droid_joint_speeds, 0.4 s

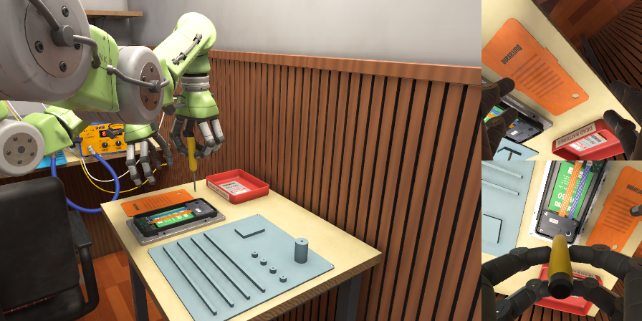R joints -38 37 21 49 129 136 64, 529 154 962, 0 1 -100, -22 98 1, 11, tips 18 -14 131, 18 13 131, -18 6 130, -18 -6 130. L joints 23 9 8 98 140 142 -34, 494 306 889, 17 -21 -96, 78 63 0, 100, tips 18 58 147, 18 -58 147, -18 -58 147, -18 57 147. Torso joints 766. Base. Camera 116 -478 1218, 61 72 -34, 76 -65 0

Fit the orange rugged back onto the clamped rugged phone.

[0.40, -0.50, 0.47, 0.20, -0.29, 0.37, -0.71, 1.00, 0.000, 0.000, 0.000, 0.000, 0.000, 0.000, 0.000, 0.000, 0.000, 0.000, 0.000, 0.000, -0.40, -0.04, 0.03, 0.02, -0.78, 0.28, 1.38, 0.35, 0.000, -0.019, 0.000, 0.000, 0.011, 0.000, 0.000, 0.012, 0.000, 0.000, -0.009, 0.000, 0.000, 0.000, 0.000, 0.000]
